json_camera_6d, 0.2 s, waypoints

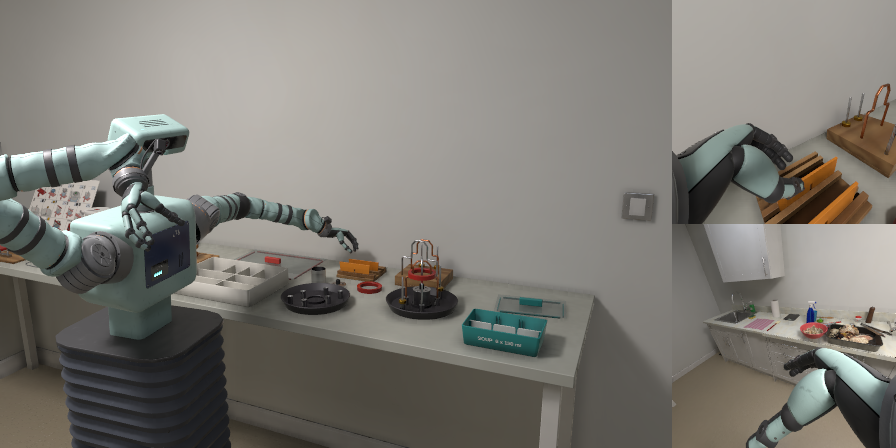R -307 13 1079, 74 67 0, -33 36 -88, 81, tips 13 -10 103, 18 89 104, 3 90 105. L 63 94 2264, 57 81 -17, -59 26 -76, 22, tips 13 -22 105, 18 -57 105, 3 -57 105. Base. Camera 1633, -2 -97 -25
{"right": {"position": [-0.307, 0.013, 1.079], "rotation": [0.586, -0.650, -0.483, -0.327, 0.356, -0.876], "gripper": 0.081, "thumb": [0.013, -0.010, 0.103], "index": [0.018, 0.089, 0.104], "middle": [0.003, 0.090, 0.105]}, "left": {"position": [0.063, 0.094, 2.264], "rotation": [0.570, -0.531, -0.626, -0.593, 0.261, -0.762], "gripper": 0.022, "thumb": [0.013, -0.022, 0.105], "index": [0.018, -0.057, 0.105], "middle": [0.003, -0.057, 0.105]}, "base": [0.000, 0.000, 0.000]}

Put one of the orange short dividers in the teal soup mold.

{"right": {"position": [-0.307, 0.013, 1.079], "rotation": [0.586, -0.650, -0.484, -0.327, 0.357, -0.875], "gripper": 0.081, "thumb": [0.013, -0.010, 0.103], "index": [0.018, 0.089, 0.104], "middle": [0.003, 0.090, 0.105]}, "left": {"position": [0.072, 0.106, 2.265], "rotation": [0.575, -0.533, -0.621, -0.586, 0.262, -0.767], "gripper": 0.022, "thumb": [0.013, -0.023, 0.105], "index": [0.018, -0.057, 0.104], "middle": [0.003, -0.056, 0.105]}, "base": [0.000, 0.000, 0.000]}
